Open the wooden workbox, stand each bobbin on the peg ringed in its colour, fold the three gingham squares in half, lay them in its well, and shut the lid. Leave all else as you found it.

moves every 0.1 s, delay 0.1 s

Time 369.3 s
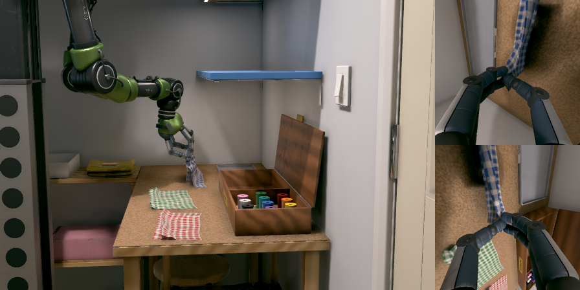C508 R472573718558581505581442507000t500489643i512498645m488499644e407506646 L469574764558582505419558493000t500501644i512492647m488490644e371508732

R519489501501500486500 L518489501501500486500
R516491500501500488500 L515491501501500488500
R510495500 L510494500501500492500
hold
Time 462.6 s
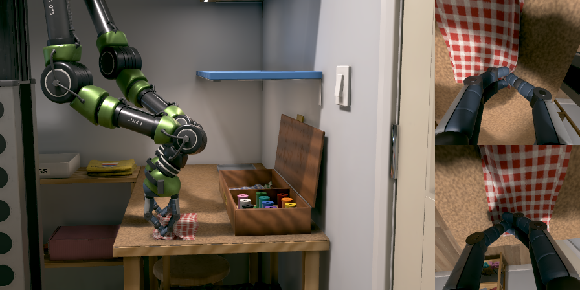C508 R463599573500600500600500504000t500500643i512500646m488501645e403508591 L458599619500600499400500496000t500505645i512494646m488495646e422496670

hold
R502500501
hold
hold
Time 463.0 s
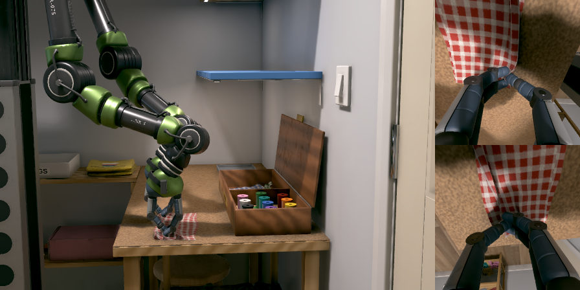C508 R465599574500600500600500504000t500500643i512500645m488501645e405508590 L458599619500600499400500496000t500505645i512494646m488495646e422496670

hold
R499496500t500518488i500485491m500485492
R498492501t500502496i500500497m500500497
R497487501500500499500t500484501i500513500m500517501
R496485501500500497500t500478502i500519501m500523501
R494485500500500495500t500480503m500521502
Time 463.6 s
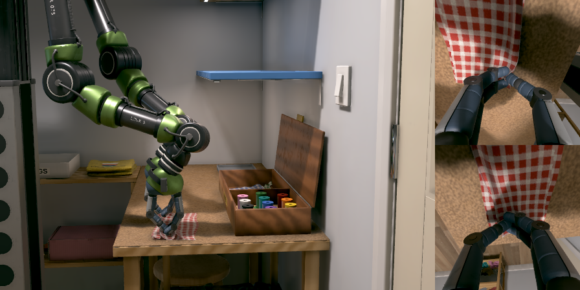C508 R465597574501600500600499504000t500497642i512503644m488505644e404508591 L458599619500600499400500496000t500505645i512494646m488495646e422496670

R492488500500500494500t500484502i500517502m500513501
R491492500
R491495500
R490498500
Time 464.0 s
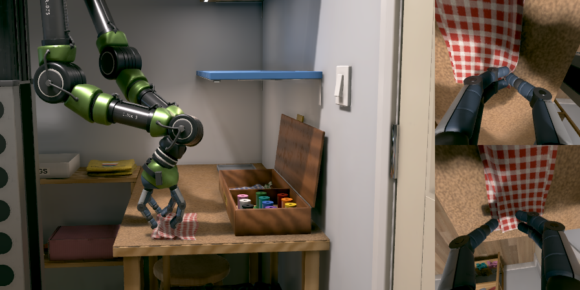C508 R463594573506600500600494504033t500475645i512523647m488525647e398509592 L458599619500600499400500496000t500505645i512494646m488495646e422496670

R491500500 L499502501
R492501500500500501500
R493502501
hold
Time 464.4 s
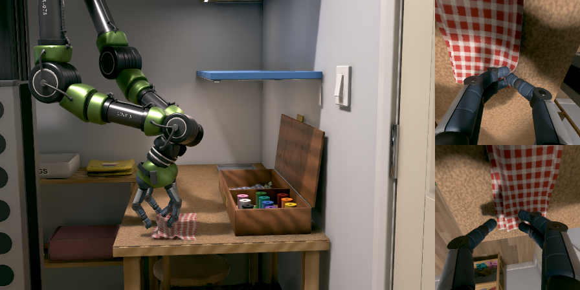C508 R461593573506600500600494504036t500473646i512526647m488526647e395509592 L458599619500600499400500496000t500505645i512494646m488496646e422496669

R497501501500500501500
hold
hold
hold
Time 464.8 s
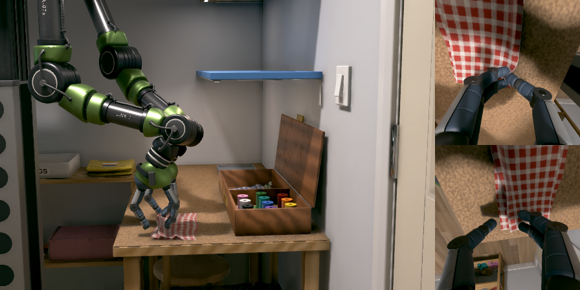C508 R459594573505600500600495504036t500473646i512526647m488526647e395509592 L458599619500600499400500496000t500505645i512494646m488496645e422496669

hold
hold
R500500500
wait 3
R497503500499500501500t500501500i500499500
